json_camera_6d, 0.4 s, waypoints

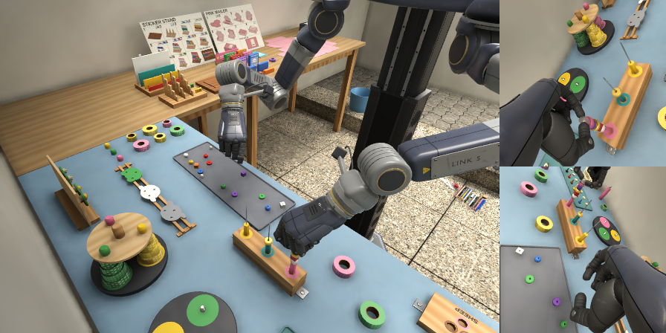R -30 -23 841, -1 80 60, 7 59 -80, 10, tips 17 29 106, 18 66 108, 7 43 74, -10 40 66, -22 39 59. L 98 164 604, -2 79 61, 99 -6 12, 2, tips 18 -34 106, 19 -57 108, 7 -45 63, -10 -43 56, -22 -42 51. Base. Camera 1444, 0 -79 -62
{"right": {"position": [-0.030, -0.023, 0.841], "rotation": [0.998, -0.034, 0.057, 0.066, 0.595, -0.801], "gripper": 0.010, "thumb": [0.017, 0.029, 0.106], "index": [0.018, 0.066, 0.108], "middle": [0.007, 0.043, 0.074], "ring": [-0.010, 0.040, 0.066], "little": [-0.022, 0.039, 0.059]}, "left": {"position": [0.098, 0.164, 0.604], "rotation": [-0.127, -0.611, 0.781, 0.992, -0.059, 0.115], "gripper": 0.002, "thumb": [0.018, -0.034, 0.106], "index": [0.019, -0.057, 0.108], "middle": [0.007, -0.045, 0.063], "ring": [-0.010, -0.043, 0.056], "little": [-0.022, -0.042, 0.051]}, "base": [0.000, 0.000, 0.000]}

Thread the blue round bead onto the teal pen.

{"right": {"position": [-0.030, -0.023, 0.841], "rotation": [0.998, -0.034, 0.058, 0.066, 0.595, -0.801], "gripper": 0.010, "thumb": [0.017, 0.029, 0.106], "index": [0.018, 0.065, 0.108], "middle": [0.007, 0.043, 0.074], "ring": [-0.010, 0.040, 0.066], "little": [-0.021, 0.039, 0.059]}, "left": {"position": [0.095, 0.165, 0.604], "rotation": [0.352, -0.579, 0.736, 0.936, 0.243, -0.257], "gripper": 0.000, "thumb": [0.018, -0.038, 0.104], "index": [0.020, -0.053, 0.106], "middle": [0.007, -0.045, 0.063], "ring": [-0.010, -0.044, 0.056], "little": [-0.021, -0.041, 0.052]}, "base": [0.000, 0.000, 0.000]}
